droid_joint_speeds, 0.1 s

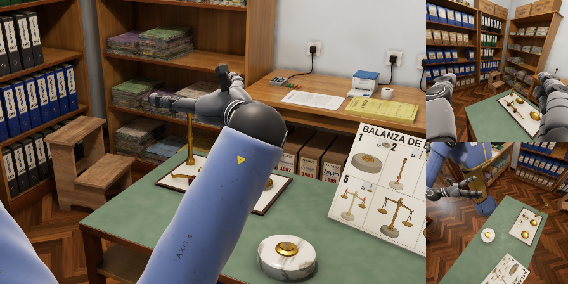R joints -9 54 35 124 -57 35 153, 590 -378 1339, 42 90 -7, 91 -42 4, 152, tips 0 -92 177, 15 90 178, -15 90 178. Torso joints 858. Base. Camera -140 -1040 1670, 69 59 -41, 65 -76 0

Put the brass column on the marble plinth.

[-0.01, 0.00, 0.01, -0.02, -0.01, 0.02, -0.02, 0.00, 0.000, 0.000, 0.000, 0.000, 0.000, 0.000, 0.000, 0.000, 0.000, 0.000, 0.019, 0.124, 0.07]
